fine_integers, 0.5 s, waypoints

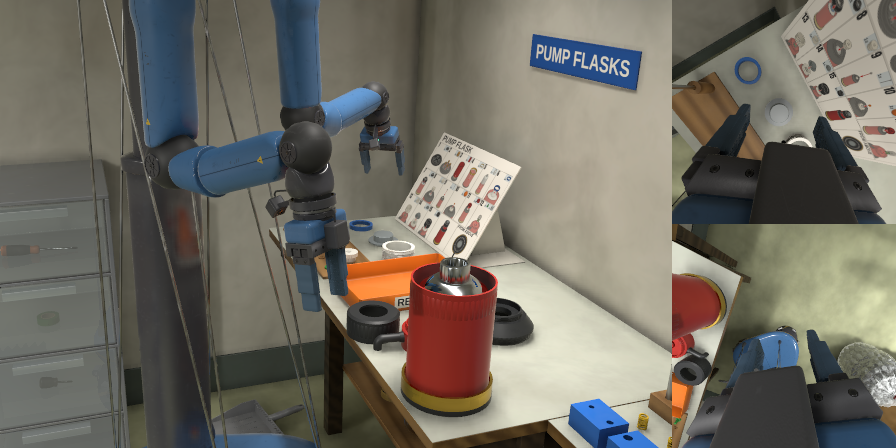R 412 -303 264, 17 -3 -99, -15 -99 0, 60. L 127 635 203, 3 35 -94, 100 7 6, 87. Base. Camera 865 -1228 735, -40 85 -33, 90 43 2
41186,-30329,26371,31062,-2371,2651,5989,12660,63504,20332,-19578,-21262,-4120,8692,0,0,0

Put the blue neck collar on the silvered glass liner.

41187,-30331,26370,31056,-2373,2650,5989,3131,70668,11069,-16289,-24184,-2184,9192,-2,-11,1
